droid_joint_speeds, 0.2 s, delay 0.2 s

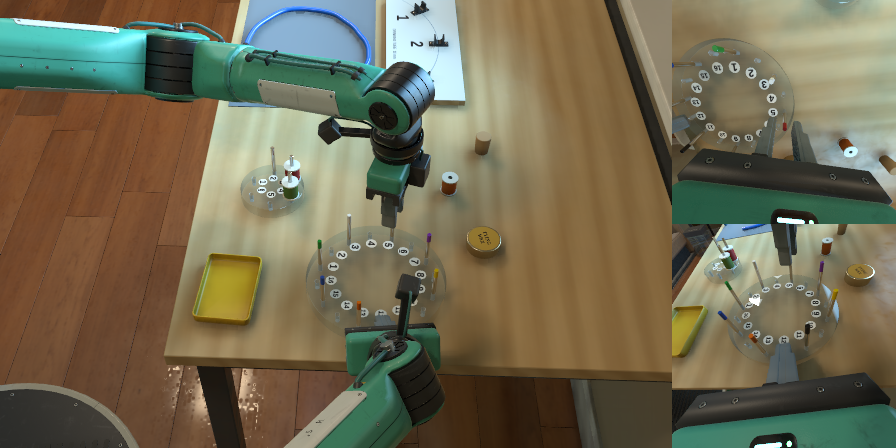R joints 75 27 -93 72 -51 45 -69, 690 -3 35, 2 79 -61, 100 -2 0, 0. L joints 66 20 -54 69 58 -104 12, 724 165 73, 1 0 -100, 43 90 0, 22. Torso joints 547. Camera 575 -606 918, 6 67 -74, 100 -9 0

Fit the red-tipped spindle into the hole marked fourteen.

[0.00, 0.00, 0.00, 0.00, 0.00, 0.00, 0.00, 1.00, 0.01, -0.01, 0.00, -0.02, 0.00, 0.00, -0.01, 1.00, 0.000]
